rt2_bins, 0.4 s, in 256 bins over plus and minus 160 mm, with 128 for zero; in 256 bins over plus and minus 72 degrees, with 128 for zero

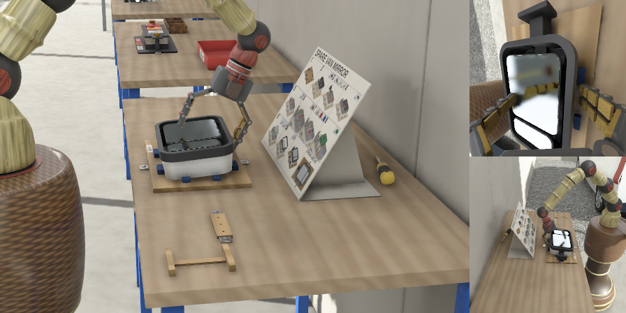R 565 43 68, -41 16 -90, 84 -32 -44, 132. Base. Camera -339 -1538 658, 50 80 -33, 85 -53 1

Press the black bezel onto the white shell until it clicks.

0 137 153 130 128 128 128 1 128 128 128
